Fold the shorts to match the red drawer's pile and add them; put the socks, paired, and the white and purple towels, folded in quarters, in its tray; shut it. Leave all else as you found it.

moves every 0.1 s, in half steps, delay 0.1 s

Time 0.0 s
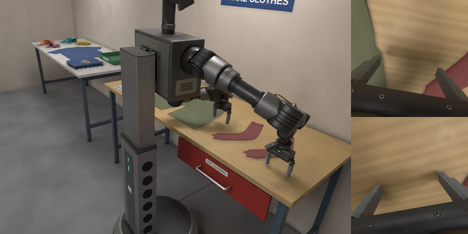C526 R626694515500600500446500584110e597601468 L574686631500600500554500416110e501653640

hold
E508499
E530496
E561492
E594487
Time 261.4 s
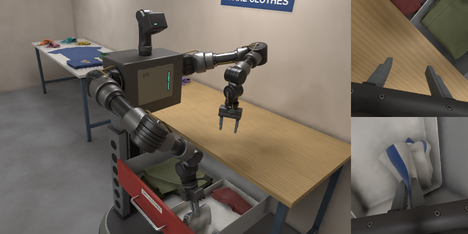C526 R525717461524592470557461428009e477611447 L569665556500600500407500537066e604573600

R486522514496500496500e487538502
R488520516496500496500
R488520516496500496500
R486520517
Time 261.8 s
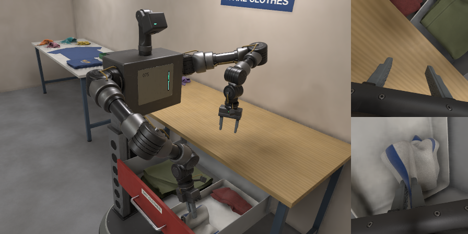C526 R523722464526591467556458429009e475618448 L569665556500600500407500537066e604573600

R485520519497500497500
R486520517496500496500
R485520519
R485518519496500499500
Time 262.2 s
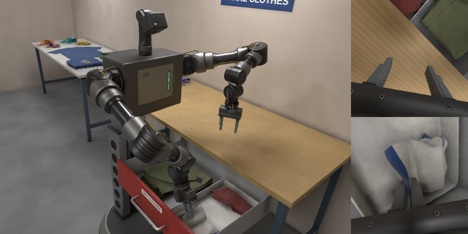C526 R520727468528590465555455430009e475623449 L569665556500600500407500537066e604573600

R483516520496500499500e494530509
R485516521496500496500e483540506
R483514520496500496500e486536506
R485514519
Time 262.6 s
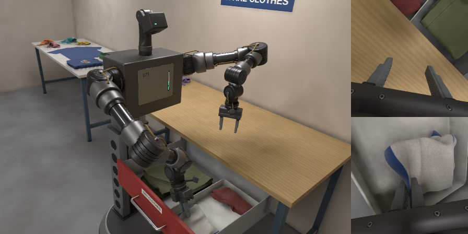C526 R517730472529588464555453431009e474629451 L569665556500600500407500537066e604573600

R490508510
R497502503
R500500500
hold
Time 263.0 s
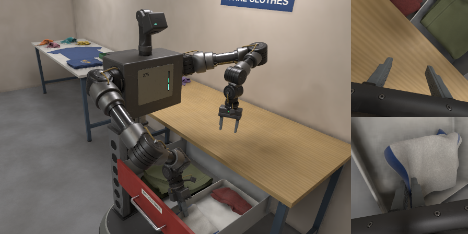C526 R515731474530588463555453431009e473632452 L569665556500600500407500537066e604573600

R500500500499500499500
hold
R504492496
R511478486497500497500
R517468477
R518466476497500497500
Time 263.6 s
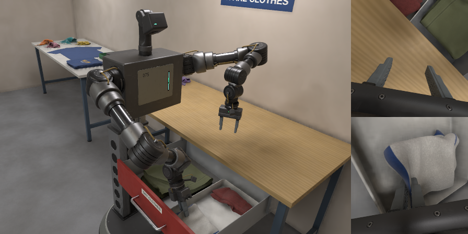C526 R516730473530588462554452431009e473631451 L569665556500600500407500537066e604573600

R518464476496500499500
R521464476
R521464476497500497500
R519464474497500497500
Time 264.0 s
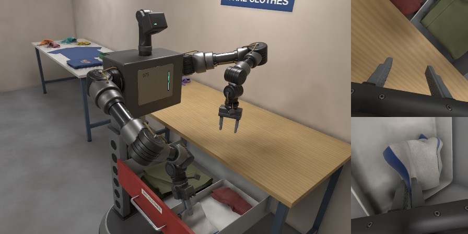C526 R520722468531587461554450432009e474625449 L569665556500600500407500537066e604573600

R518464476497500497500
R519464477496500496500
R518466479
R519464477496500499500
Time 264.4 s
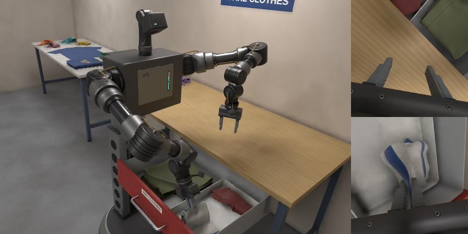C526 R524715463533586460553448433009e474619447 L569665556500600500407500537066e604573600

R518464476496500499500
R518462476
R517462477497500497500
R518462479
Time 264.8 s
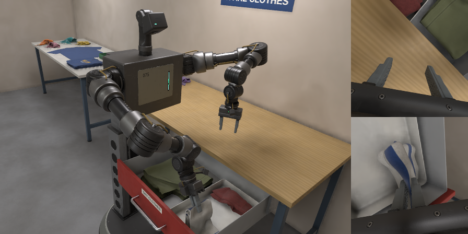C526 R527708458533585458553447434009e474613445 L569665556500600500407500537066e604573600

R518464479497500497500
R519462477496500496500
R518462476
R518464476497500497500
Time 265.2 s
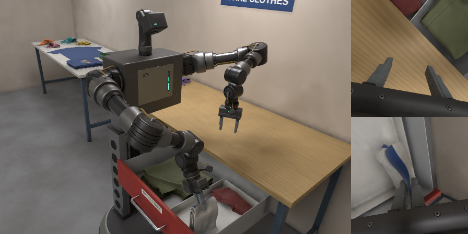C526 R532699453535583457552444435009e473606443 L569665556500600500407500537066e604573600

R518464476497502497500
R521464476496502496500
R521466476494500497500
R521466476494500497500
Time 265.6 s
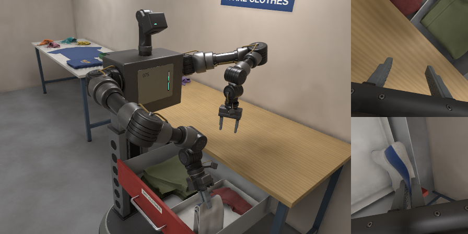C526 R535692448536582455551443435009e473602442 L569665556500600500407500537066e604573600

R521466473496500496500
R521466473496500496500
R517474480496500496500
hold
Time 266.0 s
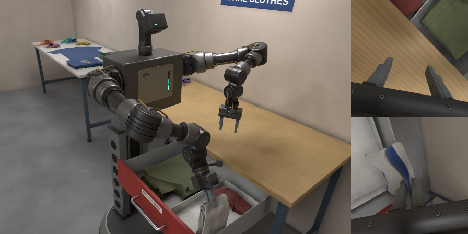C526 R540685442537580453549440437009e472597442 L569665556500600500407500537066e604573600

hold
R500500500
hold
hold
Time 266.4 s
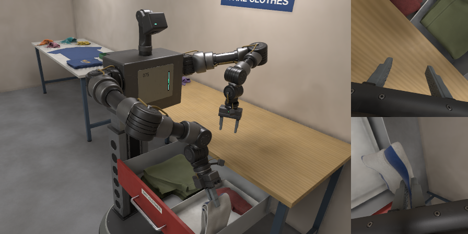C526 R541684442538579452549439438009e472597442 L569665556500600500407500537066e604573600

hold
hold
hold
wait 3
R515498493497500497500
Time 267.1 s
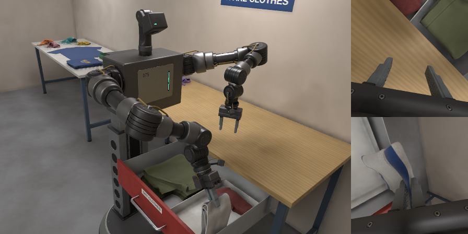C526 R540684442538579452549439437009e472597442 L569665556500600500407500537066e604573600

R531500485496500496500
R531502485494500494500
R521504490493500496500
R510510496
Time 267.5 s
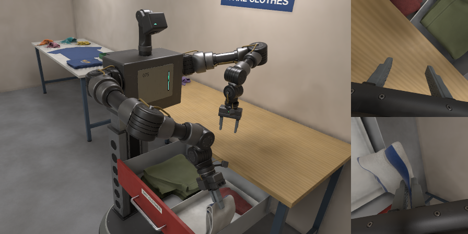C526 R545685439539578450548437439009e475598443 L569665556500600500407500537066e604573600

R500518503497500497500
R494526506
R493530507
R493528510
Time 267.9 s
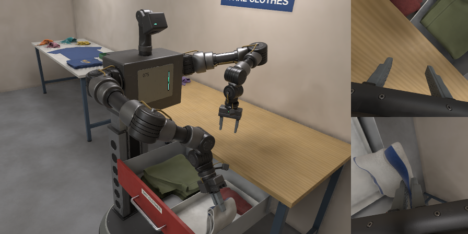C526 R546688439540576449547435440009e475601444 L569665556500600500407500537066e604573600

R490520513
R489516514
R488514516
R486514517
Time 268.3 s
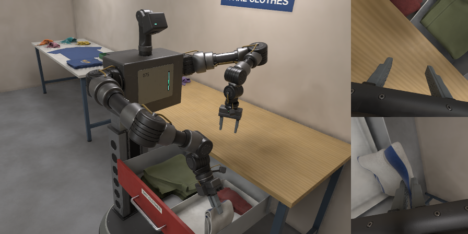C526 R544693442540576449547435440009e475604444 L569665556500600500407500537066e604573600

R485514519
R485514519
R485514519
R485516519
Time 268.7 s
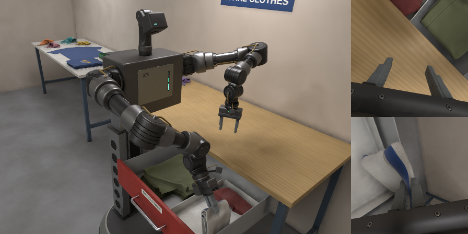C526 R541696446540576449547435440009e475607445 L569665556500600500407500537066e604573600

R483516517
R485516519
R486518517500500500500
R488518516
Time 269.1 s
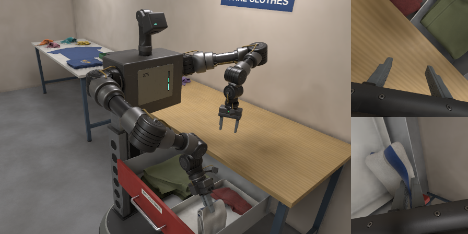C526 R538700450540576449547436440009e476611446 L569665556500600500407500537066e604573600

R486518517500500500500
R486518517
R486520517500500500500
R486520517
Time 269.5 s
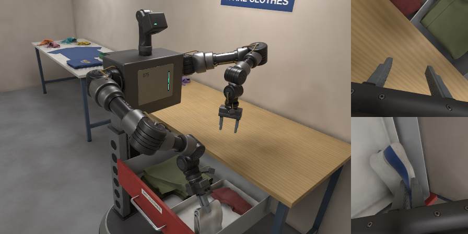C526 R535703453540577450547436440009e476613447 L569665556500600500407500537066e604573600

R486518517500500500500
R486518517
R488518516501500501500
R488518516
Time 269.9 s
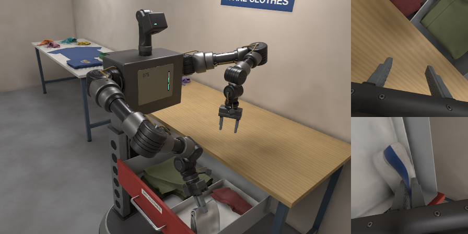C526 R532707457539577450548436439009e476617448 L569665556500600500407500537066e604573600

R486518517501500501500
R486518517
R488518516501500501500
R488518516
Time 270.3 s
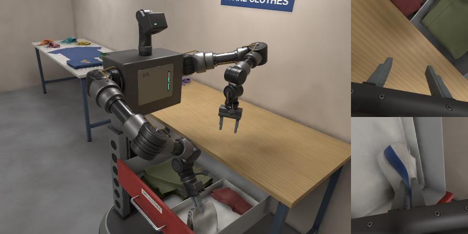C526 R530711460538578451549438439009e476620449 L569665556500600500407500537066e604573600

R488518516501500501500
R488516516501500501500e503508503
R488516516504500501500e501506504
R488516516
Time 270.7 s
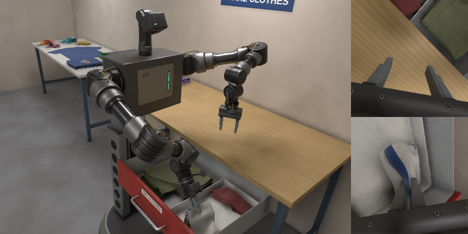C526 R527715463537579452549439438009e477623450 L569665556500600500407500537066e604573600

R486518517503500503500
R486518517
R485518516501500501500
R485518516503500503500
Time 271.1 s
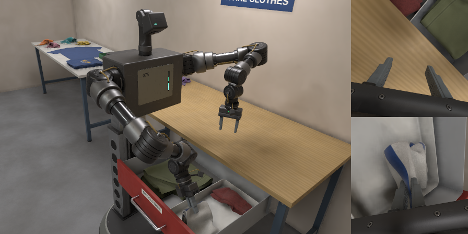C526 R524719467536581454550441436009e477625452 L569665556500600500407500537066e604573600

R486516517
R486518517503500503500
R485518516503500503500
R485518516506500503500
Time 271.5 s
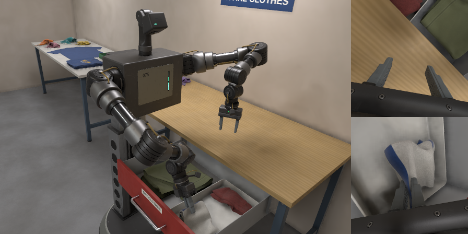C526 R521722470535582455551443436009e477629453 L569665556500600500407500537066e604573600

R482518519
R482518519503500503500
R483518517504500504500
R483518517
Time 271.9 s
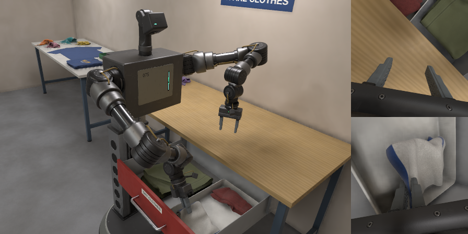C526 R518726474534584457552445434009e476632454 L569665556500600500407500537066e604573600

R483516517503500503500
R489510511503500503500
hold
hold
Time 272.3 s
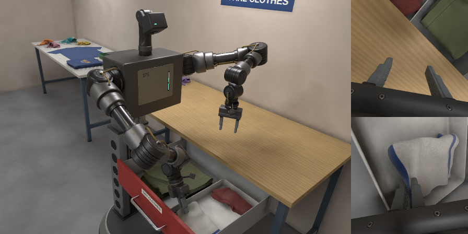C526 R515729477532585459553447433009e475634455 L569665556500600500407500537066e604573600

hold
R499500501
R497502503
R493506507503500503500
R489508511506500503500
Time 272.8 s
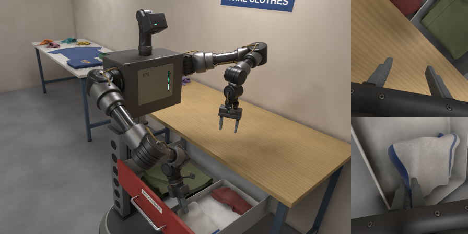C526 R515730477532585459553448433009e475635455 L569665556500600500407500537066e604573600

R489510514507500504500
R492508511506500506509
R494504506506500506500
R497500503504500504510
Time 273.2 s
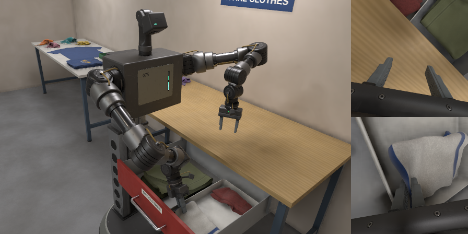C526 R513731480529588463554452431011e475635455 L569665556500600500407500537066e604573600

R499500501503500503506
R499500501503500503505
R499500501504500501500
R499500501506500503509
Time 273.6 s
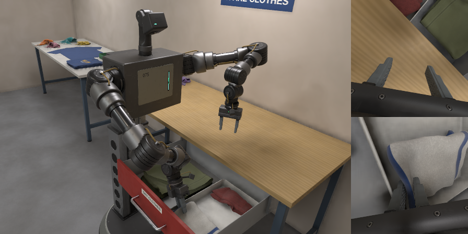C526 R513731480528589464555455430019e474635455 L569665556500600500407500537066e604573600

R494496506506500506500
R492490509509500508500
R492482511511500508500
R490474510511500508505
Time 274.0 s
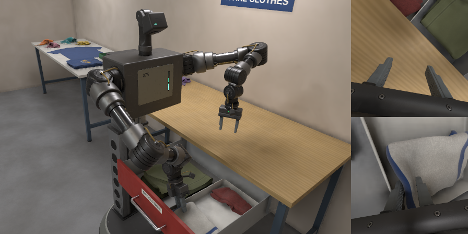C526 R511730481524592469557461428026e474633454 L569665556500600500407500537066e604573600

R493464510511500508500
R496454504510500510504
R499440501510500510500
R497430503511500508504e512430481
